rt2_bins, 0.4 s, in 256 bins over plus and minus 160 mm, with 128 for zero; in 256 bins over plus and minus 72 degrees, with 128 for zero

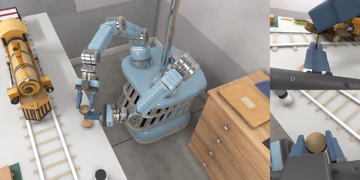R 613 290 132, 44 63 -64, 82 -58 0, 44. L 612 292 67, 91 -42 -2, -42 -91 0, 1. Camera 773 975 1016, -34 -57 -74, -88 47 5

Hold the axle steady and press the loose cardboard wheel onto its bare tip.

0 128 129 120 128 128 128 148 128 128 128 128 128 128 255
